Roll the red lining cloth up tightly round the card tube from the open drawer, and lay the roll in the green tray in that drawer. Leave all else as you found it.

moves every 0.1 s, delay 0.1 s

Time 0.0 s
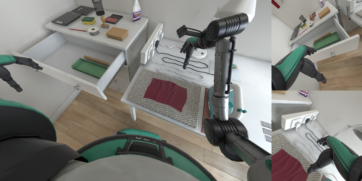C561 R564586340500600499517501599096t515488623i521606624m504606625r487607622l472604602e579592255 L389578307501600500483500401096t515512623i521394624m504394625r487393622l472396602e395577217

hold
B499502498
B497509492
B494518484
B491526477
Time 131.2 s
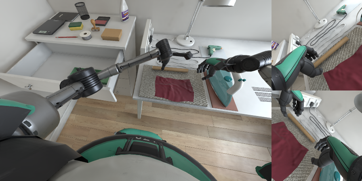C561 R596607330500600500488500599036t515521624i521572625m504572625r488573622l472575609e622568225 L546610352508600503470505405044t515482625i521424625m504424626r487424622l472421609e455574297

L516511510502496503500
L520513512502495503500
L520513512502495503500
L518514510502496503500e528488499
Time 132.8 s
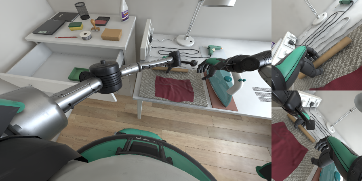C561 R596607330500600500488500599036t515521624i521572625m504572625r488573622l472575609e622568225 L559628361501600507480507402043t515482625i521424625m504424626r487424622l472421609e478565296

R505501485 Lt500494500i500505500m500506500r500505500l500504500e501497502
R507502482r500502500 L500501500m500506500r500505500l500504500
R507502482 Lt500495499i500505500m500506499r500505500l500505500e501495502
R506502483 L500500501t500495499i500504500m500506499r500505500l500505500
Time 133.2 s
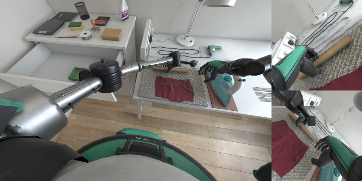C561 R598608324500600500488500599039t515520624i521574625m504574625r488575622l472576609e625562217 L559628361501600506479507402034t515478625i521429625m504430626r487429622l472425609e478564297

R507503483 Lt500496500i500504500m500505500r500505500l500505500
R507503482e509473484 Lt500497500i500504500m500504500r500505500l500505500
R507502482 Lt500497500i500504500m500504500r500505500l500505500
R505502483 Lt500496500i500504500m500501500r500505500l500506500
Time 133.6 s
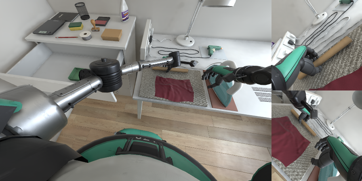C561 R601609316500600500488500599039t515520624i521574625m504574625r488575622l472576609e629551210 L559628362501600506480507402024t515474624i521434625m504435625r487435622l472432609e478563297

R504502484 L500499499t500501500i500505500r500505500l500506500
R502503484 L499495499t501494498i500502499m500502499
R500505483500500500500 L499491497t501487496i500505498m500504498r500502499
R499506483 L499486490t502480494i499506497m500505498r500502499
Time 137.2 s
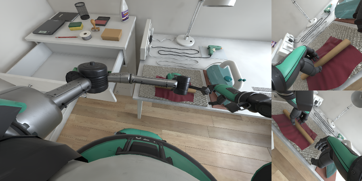C561 R597617297499600507488493599039t515520624i521574625m504574625r488575622l472576609e617563187 L559622321503600507470507405030t515476625i521430625m503432625r487433622l472432610e464568299

R485505500504500501500 L488485490503502499500m501494500r501492500l500491500e486494507
R481505500505500501500e492508495 L481492484504504499500e478499505
R479506500506500501500e490510493 L475499480505505498500e472502502
R478506499506500501500 L472502477506505498500
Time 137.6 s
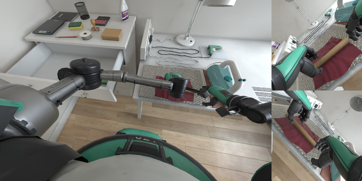C561 R590619297498599515488485598039t515520624i521574625m504574625r488575622l472576609e613567185 L551618315506599513466514407040t515481624i521426625m504426625r488425622l472423610e455567301

R479507500506500501500 L472505476506506498500
R482508500506500500500 L474506478505505498500
R487509500504500500500 L481509484504504499500
R491510500 L488513490
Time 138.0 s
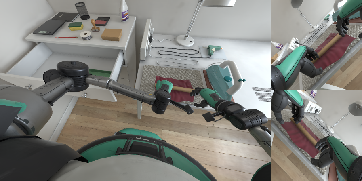C561 R583622298498598522488478597039t515520624i521574625m504574625r488575622l472576609e608572183 L541620307510598520460522411040t515481624i521426625m504426625r488425622l472423610e446569301

R496512500501500501500 L494517496501501500500e496503498
R499513500 L498517499
R500508499500500500500 L500511500
hold
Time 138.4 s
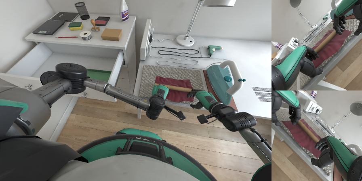C561 R581627298497597523488477597039t515520624i521574625m504574625r488575622l472576609e605575182 L539627305510597521459524412040t515481624i521426625m504426625r488425622l472423610e443571299

R500500500
R500500500
R500501500
R500504501 L501504502
R501507503 L501507503
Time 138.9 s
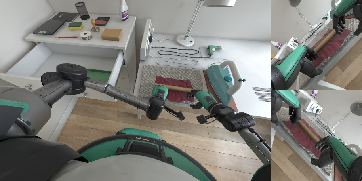C561 R581628298497597523488477597039t515520624i521574625m504574625r488575622l472576609e605576182 L539627305510597521459524412040t515481624i521426625m504426625r488425622l472423610e443571299

R501507503 L500507502
R500505501 L500506500
R500504500 L500505500
R500503500 L500503500
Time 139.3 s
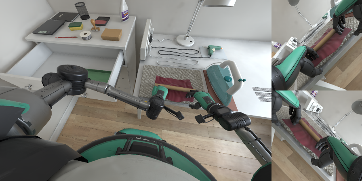C561 R581631299497597523488477597039t515520624i521574625m504574625r488575622l472576609e605577183 L539630306510597521459523412040t515481624i521426625m504426625r488425622l472423610e443572298

hold
hold
R499501499503500500500t500505500i500495500m500496500r500495500l500494500 L500501499503500499500t500494500i500505500m500504500r500506500l500504500
R499501498506500501500 L500501497505500498500
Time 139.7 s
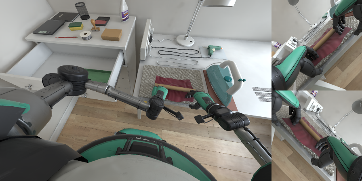C561 R581631299497597524488476596039t515520624i521574625m504574625r488575622l472576609e604577182 L539631306510597522459524412040t515481624i521426625m504426625r488425622l472423610e443573298

R499501497506500501500i500495500r500495500l501494500 L501501496506500498500t500494500i500505500m500504500r500506500l500504500
R499501498506500501500t500503500i500495500m500496500r500495500l501494500 L501501497505501497500t500495500i500506500m500505500r500506500l500505500
R499501498506500501500t500503500i500495500m500496500r500495500 L501501499506501497500t500496500i500506500m500505500r500506500
R499501498507500501500t500503500i500495500m500496500r500495500l500495500 L500501499506500497500t500496500i500507500m500505500r500506500l500505500
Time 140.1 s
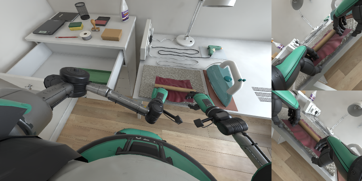C561 R580632298496594533489467594029t515525624i521568626m504570625r488568622l473568609e601577179 L540631306515594530460533415027t515474625i521431626m504431625r488434622l472429610e444574297

R499501497508500501500t500503500i500494499m500496500r500495500l500496500 L500501497507500497500t500501500i500507500m500505500r500506500l500506500e503503499
R499500497508500501500t500503500i500494499m500496500r500495500l500496500 L500501496507500497500t500501500i500508499m500505500r500506500l500506500
R499500497t500503500i500495500m500496500r500495500l500496500 L500500497504500498500i500508499m500505500r500506499l500506500
R499499497t500503500i500496500m500496500r500495500l500496500 L500499497i500508499m500505500r500506499l500506500
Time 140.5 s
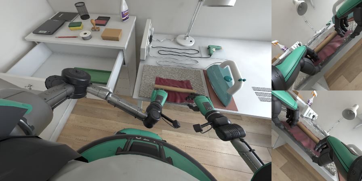C561 R580631297494590543489456589019t515529624i521561625m504565625r488561622l473562609e598576175 L540630305519590539461543418019t514472624i521438626m504437625r488441622l472436610e444575296

R499498497t500504500i500496500m500496500r500495500l500496500 L500498497m500505500r500506500l500506500
R499497498t500504500i500494500m500496500r500494500l500495500 L500498497i500507499m500505500l501506500
R499498499t500504500m500496500r500494500l500495500 L500498498i500506500m500505500r500505500l501506500
Rt500504500i500495500m500496500r500494500l500495500 Li500505500m500505500r500505500l500506500
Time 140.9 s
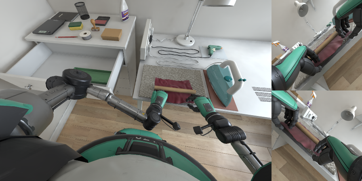C561 R579630296494590543489456589010t515533624i521557626m504560625r488555622l472557609e598575174 L540630303519590539462544419014t515474625i521445626m504443625r488448622l472444610e445576296

Rt499504500i500494499m500496500r500494500l500495500 Li500506499m500505500r500505500l500506499
Rt499504500i500494499m500495500r500495500l500495500 Li500506498m500505500r500503500
Rt500499500i500494499m500495500l500496500 Lm500506499
R500500500t500501500i500497500m501500500r500503500l500499500 L500501500t500495500i500499500m500502499r500496500l500499500
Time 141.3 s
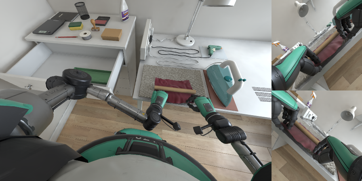C561 R579630296494590543489456589002t515536625i522552626m504555626r487548622l472551609e598575174 L540629303519590539462544419010t515474625i521452625m504447627r488453622l472450609e445576296

R500498499498500499500t500495500i499514501m501508500r500513500l500513500 L500499500499500501500t500496500i500483501m500489498r499482500l499486501
R500495499496500499500t500489499i498520499m501516499r500517500l499518500 L500496500497500502500t500503500i500479501m500481498r499476502l500479501
R500494501495500499500t500486500i498524498m500513499r500517500l500518500 L500494501495499502500t500507499i500481500m500484498r500485500l500481500
R501495503493500499500t500491500i500512499m500509500r500509499 L499495501493499503500t500507500m500490500r501492499l501492500
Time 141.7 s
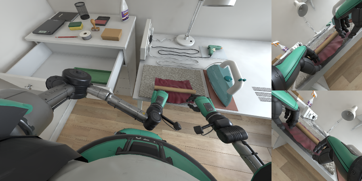C561 R579629296495591541489459590015t515531624i521561626m504562625r487559622l472560609e598575174 L540629303518591538461542418018t515471625i521439626m504438625r487438622l472438610e445575296

R501497504492500500500i501503500r500508500l501508500 L499498502493500503500m500497501r501496499l500494499
R502499505492500499500r500505500 L499499503493500503500
R502500506492500499500 L499500504492500504500r500498500e499493504
R502500505492500499500 L499500503492500504500l500499500e500493504
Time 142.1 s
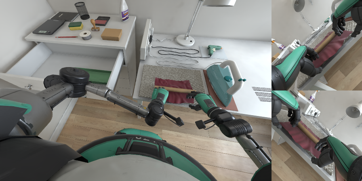C561 R580628297496595530488469594034t515522624i521572625m504571625r487571622l472573609e602575178 L539628304513595528460531414034t515478625i521429625m504428625r488429622l472427609e444574297

R502501503494500499500 L500501502495500502500
R501502501497500500500 L500502501497500501500
R500503501498500500500 L500503500498500501500
R500503500 L500503500
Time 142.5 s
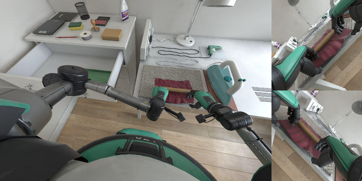C561 R581629298497598522488478597034t515522624i521572625m504571625r487572622l472574609e605576184 L539629304509598519459522411034t515478625i521429625m504429625r488428622l472426609e444572298

R500503500 L500504500
R500504500 L500504500
R500503498 L499503499
R499502495501500500500 L499502496501500500500
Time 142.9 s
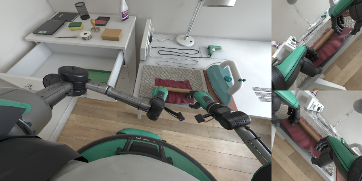C561 R581631299497598521488479597034t515522624i521572625m504571625r487572622l472574609e605576184 L539630304509598519459521411034t515478625i521429625m504429625r488428622l472426609e444573298

R499503492502500500500 L499503494502500499500
R498503489504500501500m499498500 L498503491503500498500
R498503488505500501500 L498503490504500498500
R498504488506500501500m500496499 L498503490506500498500m500503500
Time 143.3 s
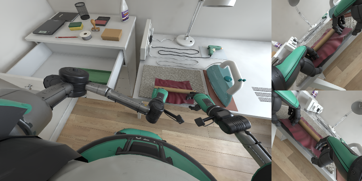C561 R580631295497596526488474596036t515522624i521572625m504574626r487572622l472574609e602575178 L539631302511597524459526412036t515478625i521428625m504426626r488428622l472426609e444575297

R499503490505500501500m500495499 L499503492505500498500
R500503493503500500500 L499502495503500498500m501504499
Rm500495499
Rm501495499 L499502499m501504499
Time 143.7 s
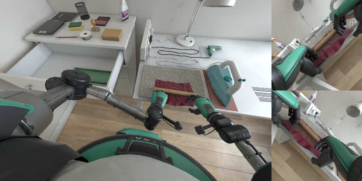C561 R580632292496594533488467594035t515522624i521572625m503573625r487572622l472574609e600573174 L538631300514594530460533414035t515478625i521429625m504427626r488428622l472426609e444576296

Lm500504499
Rm501494499
hold
hold
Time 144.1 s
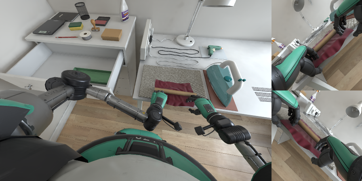C561 R580632293496594533488467594035t515522624i521572625m504572625r487572622l472574609e600573174 L538631300514594530460533414035t515478625i521429625m504428625r488428622l472426609e444576296

R499502499506500502500t500505500i500497501m500499500r500495500l500496500 L500502500506500498500t500494500i500504500m500501500r500505500l500505500e503500500
R499503500513500502500m499500500l500495500 L501503500512500495500i500505500m499500500
R499504499515500502500i500495500m500502500 L500503499514500493500t501496499i500501500m500501500r500505500l500506500
R500504499515500502500t500503499i500498499m500498500r500496500l500495500 L500504499514501493500t501489497i500505499m500505499r500504500l500505500
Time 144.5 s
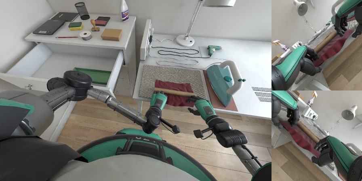C561 R579633293494588547489453587028t515527624i521569626m504572625r487567622l472570609e596573171 L539632300520588543463547420028t515473625i521432625m504429625r488433622l472431609e445578294

R500503499511500501500t500508498i500495499m500495500r500496500 L500503499510501495500t500499500i500502500m500505500r499500500l501500500
R500502499507500501500t499500500i500499500r500501500l500501500 L500501499506500497500t500499500i500501500m500499500r500501500l500501500
Rt500501500i500499500m500501500r500499500l500499500 Lt500496499i500504499m500501500r500502500l500502500
Rt500504499i500496499m500499499r500498500l500498500 Lt500503500i500501500m500501500r500499500l500499500
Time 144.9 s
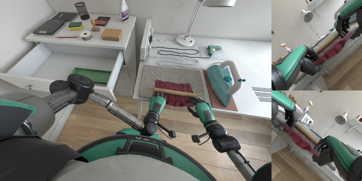C561 R580633293493582557490442581023t515530624i521567625m504569625r487566622l472568609e595574170 L539632300525582552465557426021t515469624i521434625m504431625r488435622l472433609e446580293

Rt500497501i500499500m500497500r500501500l500501500 Lt500504501
Rt500496501m500497500
Li500499500
hold
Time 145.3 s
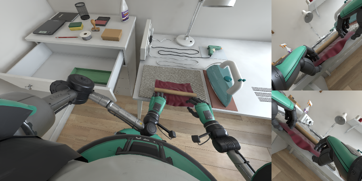C561 R580633293493582557490442581025t515527624i521566625m504568625r487567622l472569609e595574170 L539632300525582552465557426024t515473624i521434625m504433625r487433622l473432609e446580293

Rt500501500i500499500r500499500l500499500 Lt500499500r500501500
R500500500t500505500i500495500m500494500r500494500l500494500 L500499501t500495500i500504500m500504500r500506500l500505500
R499498501m500495500 L501497501t500495500
R499497501499500500500t500505500i500494500m500494500r500494500l501494500 L501496501t500495500i500504500m500504500r500506500l500505500
R499497501497500500500t500504500i500494500m500493499r500494500l501494500 L501496501498500501500t500495500i500505500m500505500r500506500l500505500
R499496502496500500500t500504500i500494499m500494499r500494500l500494500 L501497501497500502500t500496500r500506500l500505500e501495504
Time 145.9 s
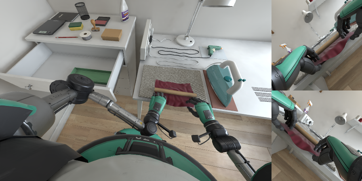C561 R579632293493582556490443582015t515533624i521562626m504564626r487560622l472562609e595574170 L539631301524582551465557426015t515467624i521438625m504437625r487440622l473437609e445579293

R500496502497500500500t500504500i500493499m500494499r500494500l500494500 L502497501497500502500t500496500i500505500m500505500r500506500l500505500
R500497502497500499500t500504500i500494500m500494500r500494500l500494500 L502497501496500501500t500495500i500505500m500505500r500506500l500505500
R499497501496500499500t500505500i500496500r500494500l500494500 L501496502496500501500t500495500i500505500m500505500r500506500l500505500
R499497501496500499500t500505500i500495500m500495500r500494499l500494500 L500497501497500502500t500495500i500505500m500505500r500506499l500505500
